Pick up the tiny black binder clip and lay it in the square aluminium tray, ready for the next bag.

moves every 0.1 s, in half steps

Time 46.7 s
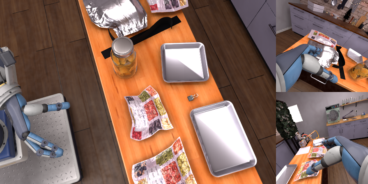C569 R455621280589545494497493400081t513490603i518589604m503590605r489590602e351563278 L425654413567546441445478420081t513510603i518411604m503411605r489410602e360565375

R498498498 L498498500
Rm500499500
Ri498500500m500484499r500491501
Ri496500500m500463488r500464495
Ri496500500m501453468r502446473
Ri497500500m502464463r502456456
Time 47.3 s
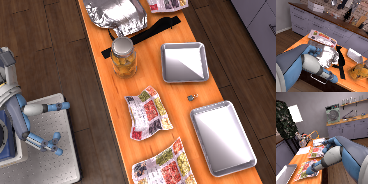C569 R455621280589545494497493400065t513490603i514589604m504545585r490543588e351563278 L425654413567546441445478420081t513510603i518411604m503411605r489410602e360565375

Rm501484473r502480460
Rr501497478
Rm500498494
R498500500t500501500i500499500m501499496r500500497
R510506508t500508501i499491500
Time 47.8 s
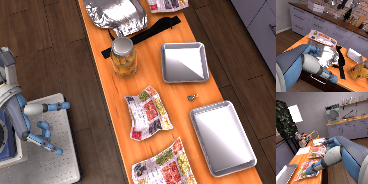C569 R456621280589545494497493400059t513490603i513588604m505536564r492534556e351563278 L425654413567546441445478420081t513510603i518411604m503411605r489410602e360565375

R530518519500498504500t500512496i500487494
R551530529500494508500t500515490i500485488
R565540538500492510500t500513487i500489488
R571550544500492512500t500511490i500490493
R573554546500490512500t500502499i500499500m500500499
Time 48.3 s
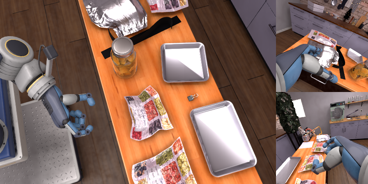C569 R470631289586552498502493400030t513509593i513568592m506536563r491534555e371561287 L425654413567546441445478420081t513510603i518411604m503411605r489410602e360565375

R573556546500488514500t500507499i501493498m500500498r500500498
R573556544500488516500t500503498i500497498m499500500r500500501
R571558544500488516500t501511495i502491496m500500499r500500499
R569560542500488516500t500499498i500501500m500500501r500500501 L498498498
R569562542500488518500t500499500
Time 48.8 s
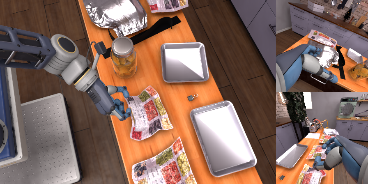C569 R492650303575565507515494401020t514517590i514562590m505536562r491534555e397566298 L425654413567546441445478420081t513510603i518411604m503411605r489410602e360565375

R569564542502488518500
R567566542502486516500
R565566540500486516500
R565568538500488516500
R565570536500490514500
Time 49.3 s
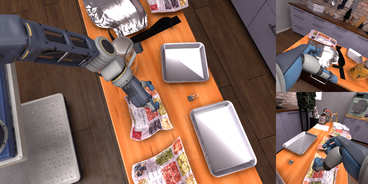C569 R511669315563577515527497404023t513515591i514564591m505536563r491534555e418578305 L425654413567546441445478420081t513510603i518411604m503411605r489410602e360565375

R565572536500490514500
R563572534500490512500
R559572530500492510500
R555570527500494506500
R545560521502496504500
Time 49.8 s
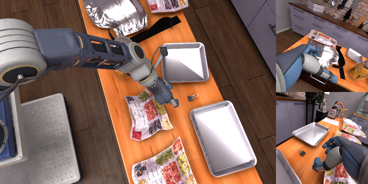C569 R527689323553582519534500406023t513515591i514564591m505536563r491534555e437596310 L425654413567546441445478420081t513510603i518411604m503411605r489410602e360565375

R534548515
R520528509
R506510502500500498500
hold
R498498500
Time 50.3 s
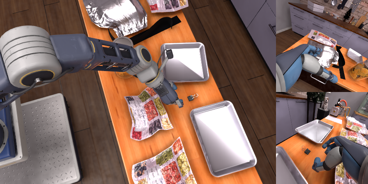C569 R531695325553582520534500406023t513515591i514564591m505536563r491534555e441604312 L425654413567546441445478420081t513510603i518411604m503411605r489410602e360565375

Rt500501500i500499500
R508504500500502500500t500502500i500498500
R524512503500504500500t501506499i501494499m500500498r500500499
R538520507500506500500t500502500i500498500m500500499r501500500
R546524509500508500500t501506498i501494498m500500498r500500498
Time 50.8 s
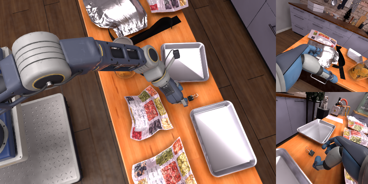C569 R536698326554582518532500405017t514519590i514560591m505536561r492534555e445609313 L425654413567546441445478420081t513510603i518411604m503411605r489410602e360565375

R542528507500508498500t500499501i500502501m500500501r500500501
R534528505
R526526507
R516526502500500500500t500498500
R508522500
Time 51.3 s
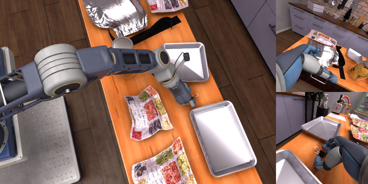C569 R545707328554582516528500404019t514518591i514562592m505536562r492534556e450623314 L425654413567546441445478420081t513510603i518411604m503411605r489410602e360565375

R502516500
R500508500
hold
hold
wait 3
R496496498
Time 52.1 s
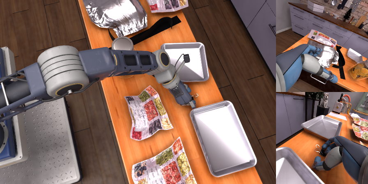C569 R546708328555582516528500404019t514517591i514562592m505536562r492534556e451625315 L425654413567546441445478420081t513510603i518411604m503411605r489410602e360565375

hold
hold
Rt500501500i500499500
R500502500t500505500i500495500
R500506500
R500504500i500495500
